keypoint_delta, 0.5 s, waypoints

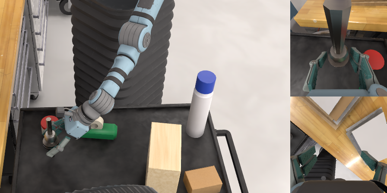R -524 1002 1275, 0 100 0, -78 0 63, 120. L -218 1179 936, -68 72 -14, -20 0 98, 68. Camera 1183, 5 71 70, 100 -7 0

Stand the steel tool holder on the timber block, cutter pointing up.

R500500500 L500494500505500472494500526
